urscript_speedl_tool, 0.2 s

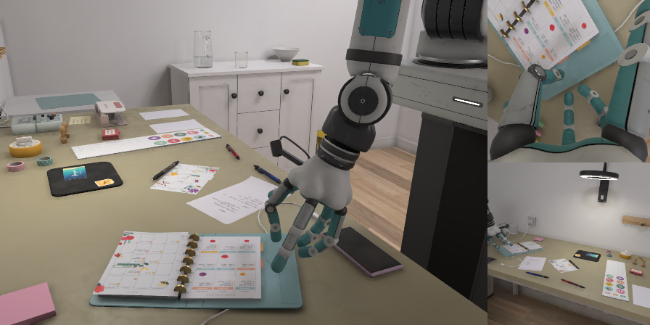R 83 359 601, -37 93 1, 93 37 -3, 34, tips 0 -25 147, 113 -37 129, 14 20 147, -14 20 147, -108 -35 134. Camera 418, 0 35 94, 100 -1 0

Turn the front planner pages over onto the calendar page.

speedl(in_tool([-0.001, 0.030, 0.019, 0.00, 0.00, 0.00]), a=5)
rq_move(200)
set_thumb([0.000, 0.000, 0.000])
set_index([0.000, 0.000, 0.000])
set_middle([0.000, 0.000, 0.000])
set_ring([0.000, 0.000, 0.000])
set_little([0.000, 0.000, 0.000])
